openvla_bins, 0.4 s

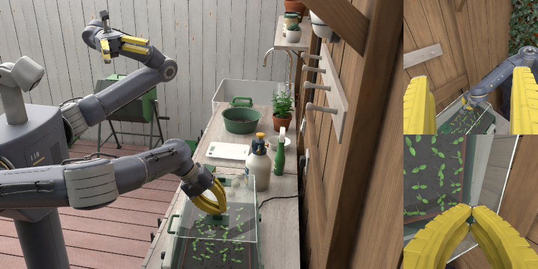R 64 239 1191, 61 73 30, 78 -52 -34, 0. L -229 -258 1181, 61 41 -68, -79 31 -53, 110. Camera 1864, 0 -90 -44

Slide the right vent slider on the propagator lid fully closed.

126 136 111 128 128 128 0 128 128 128 128 128 128 255
